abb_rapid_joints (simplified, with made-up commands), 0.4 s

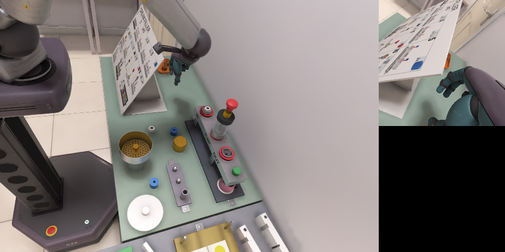R joints 33 41 30 99 25 49 -111, 504 29 980, 1 1 -100, 11 99 1, 44, tips 15 18 124, 24 76 125, 6 77 125, -10 40 66, -21 39 59. Torso joints 746. Base. Camera 258 -582 1476, 34 56 -75, 93 -31 19
MoveAbsJ [33.1,40.6,29.5,99.5,25.2,48.6,-111.2], v10, fine, tool0;
g_MoveTo 43.7;
Set_thumb [15.4,17.6,124.1];
Set_index [23.9,76.2,125.1];
Set_middle [6.1,76.5,125.4];
Set_ring [-9.7,40.2,65.8];
Set_little [-21.3,39.3,59.4];
Set_torso [745.6];
Set_base [0.0,0.0,0.0];

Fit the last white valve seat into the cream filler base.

MoveAbsJ [48.4,29.5,27.4,110.4,31.0,51.6,-117.7], v300, fine, tool0;
g_MoveTo 43.8;
Set_thumb [15.5,17.4,124.1];
Set_middle [6.0,76.6,125.3];
Set_ring [-9.7,40.2,65.4];
Set_little [-21.1,39.4,59.4];
Set_base [0.0,-0.2,0.0];
